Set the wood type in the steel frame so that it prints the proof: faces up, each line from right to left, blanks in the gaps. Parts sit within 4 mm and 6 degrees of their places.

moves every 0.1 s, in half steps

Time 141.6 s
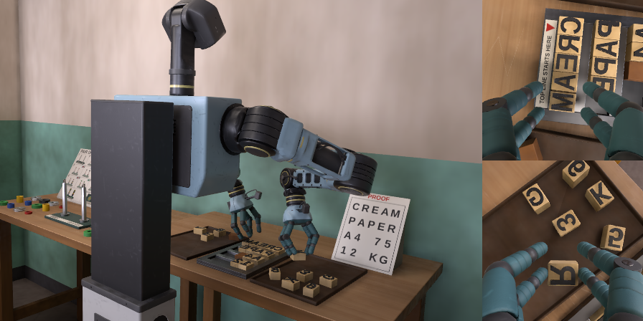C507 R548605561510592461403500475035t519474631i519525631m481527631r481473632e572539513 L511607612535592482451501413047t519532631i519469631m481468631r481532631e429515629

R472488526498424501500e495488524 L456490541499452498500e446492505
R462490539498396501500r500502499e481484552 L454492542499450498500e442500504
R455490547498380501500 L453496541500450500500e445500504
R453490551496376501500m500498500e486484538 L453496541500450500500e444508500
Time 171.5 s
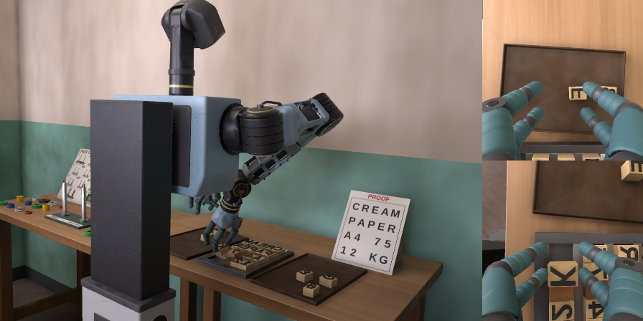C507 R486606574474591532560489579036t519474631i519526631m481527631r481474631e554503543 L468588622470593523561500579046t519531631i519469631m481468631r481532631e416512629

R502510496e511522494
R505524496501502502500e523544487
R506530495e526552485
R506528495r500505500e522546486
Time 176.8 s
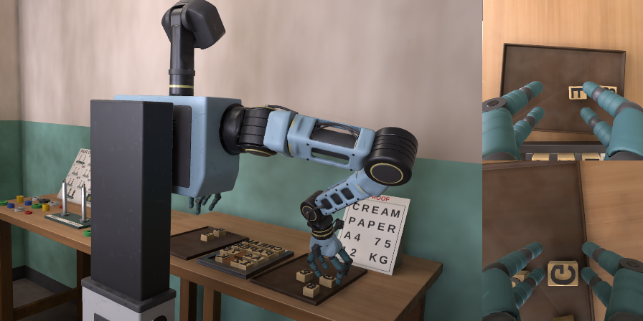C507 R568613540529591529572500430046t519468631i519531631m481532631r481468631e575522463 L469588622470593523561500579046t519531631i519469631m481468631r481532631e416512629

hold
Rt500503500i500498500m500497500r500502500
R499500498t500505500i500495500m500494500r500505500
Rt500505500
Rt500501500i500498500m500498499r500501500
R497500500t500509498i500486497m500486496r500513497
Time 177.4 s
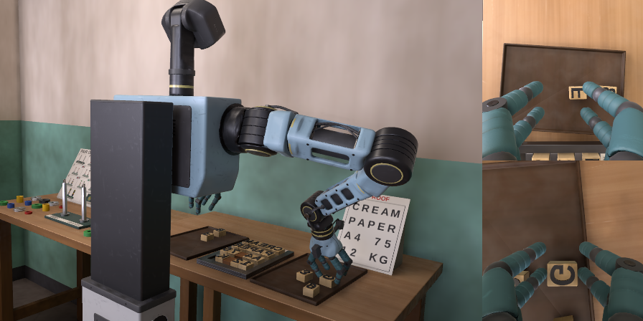C507 R568614540529591529572500430038t519473631i519527631m481527631r481472631e575522463 L469588622470593523561500579046t519531631i519469631m481468631r481532631e416512629

Rt500516495i500476492m500475491r500524492
Rt500501500i500500501m500499500r500501500
R499496498i500508502m500501501r500500501
R499494498t500490503m500502501
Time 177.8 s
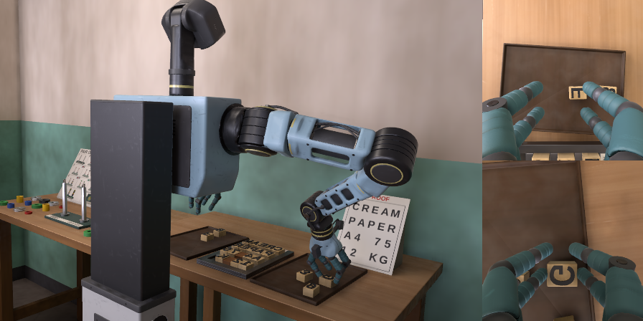C507 R568614540529591529572500430024t519478630i519519630m481526631r481473631e575523463 L469588622470593523561500579046t519531631i519469631m481468631r481532631e416512629

R499482498r500502500
R497470500
R497458500i500501500m500499500
R497456500r500502500
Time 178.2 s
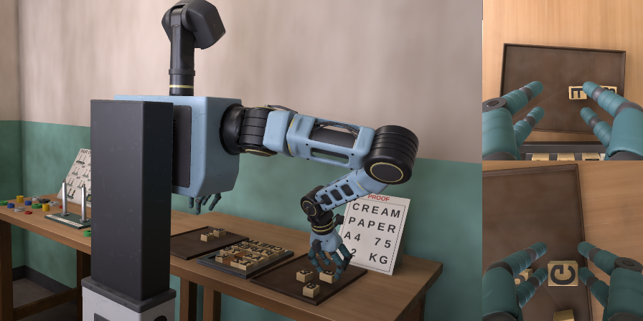C507 R568609540529591529572500430036t519474631i519526631m481527632r481473631e574521461 L469588622470593523561500579046t519531631i519469631m481468631r481532631e416512629

R483462508500490500500r500502500
R463474521499478498500m500498499
R429486542498458497500r500503500e521504544
R398488560498440497500m500497499e528510579
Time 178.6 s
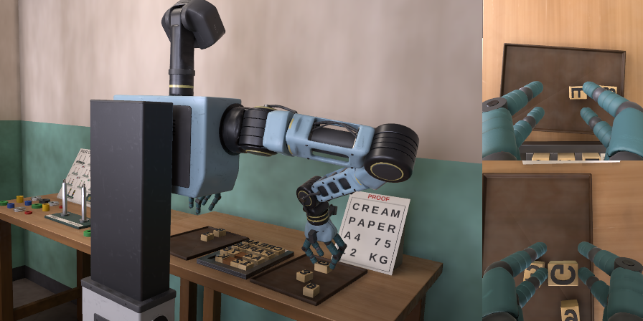C507 R562604543526591532580499440036t519474631i519526631m481527631r481473631e575521462 L469588622470593523561500579046t519531631i519469631m481468631r481532631e416512629

R374490573498428497500
R364492573498422497500
R359496569499420496500r500503499
R357498566499420496500m500497500e507516638
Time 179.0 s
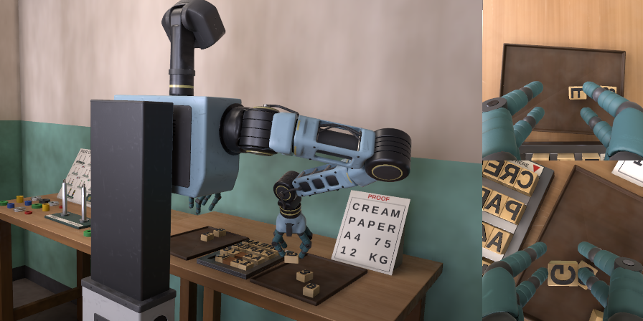C507 R539603557511591539598496482036t519474631i519526631m481527631r481474632e580524482 L469588622470593523561500579046t519531631i519469631m481468631r481532631e416512629

R356500564500420497500m500496500e493514643
R355500560500420497500e482506645
R354502556502420496500m500496499
R353502551503420498500m500496499r500503499
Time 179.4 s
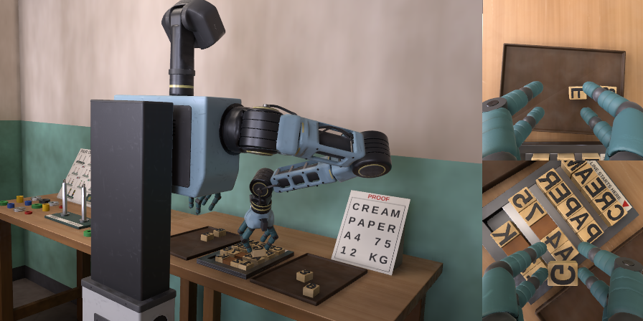C507 R512603568494591540595492531036t519474631i519526631m481527632r481474631e577526509 L469588622470593523561500579046t519531631i519469631m481468631r481532631e416512629

R353506548503420498500
R355508544503422498500m500496499
R378510535504434499500
R409508526503452500500m500496499
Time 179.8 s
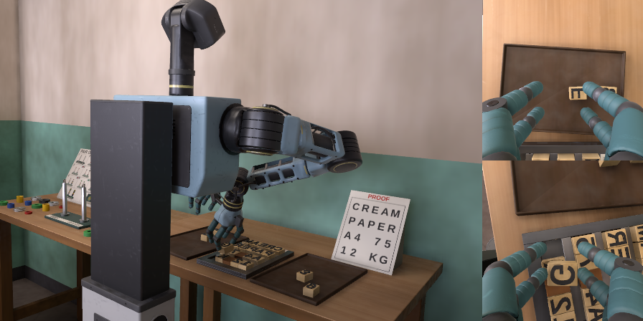C507 R487605576478591535570490571036t519474631i519526631m481526631r481473631e565527531 L468588622470593523561500579046t519531631i519469631m481468631r481532631e416512629

R445506514501472502500
R475502507501486502500r500504499
Rm500496499
hold
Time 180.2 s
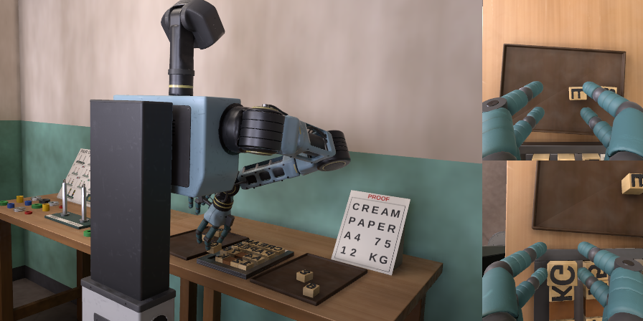C507 R480605578474591532560489580036t519474631i519526631m481526631r481473631e561527536 L468588622470593523561500579046t519531631i519469631m481468631r481532631e416512629

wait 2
Rr500505499
hold
R502500496
hold
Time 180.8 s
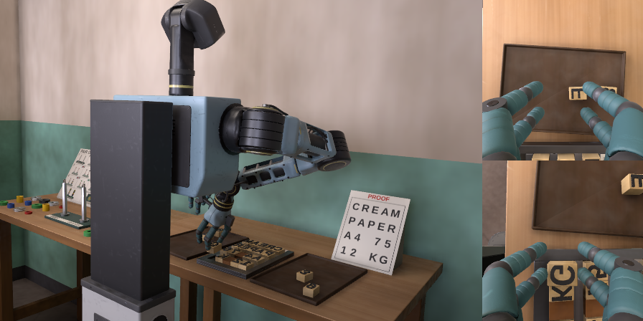C507 R480605578473591532560489579036t519474631i519526631m481526631r481473631e561527536 L468588622470593523561500579046t519531631i519469631m481468631r481532631e416512629

R502500496
hold
hold
R503508498
R503518498500502500500r500506499
